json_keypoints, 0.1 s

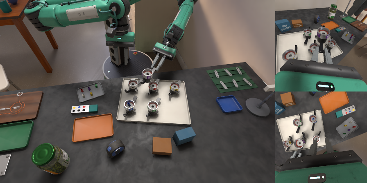R 509 -520 212, 18 -22 -96, -79 -61 -1, 28. L 591 -371 122, 11 -87 -49, -99 -13 0, 17. Camera 902 -853 655, -41 46 -79, 74 67 0
{"right": {"points": [486.6, -493.1, 327.3, 527.7, -505.4, 212.7, 489.7, -534.5, 212.1]}, "left": {"points": [577.6, -267.1, 180.0, 572.1, -373.4, 121.6, 609.2, -368.7, 121.5]}}

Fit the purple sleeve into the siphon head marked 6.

{"right": {"points": [447.4, -533.9, 327.1, 485.7, -542.9, 211.2, 447.7, -571.9, 210.8]}, "left": {"points": [577.4, -266.8, 179.9, 580.7, -372.3, 121.9, 600.5, -369.7, 121.8]}}
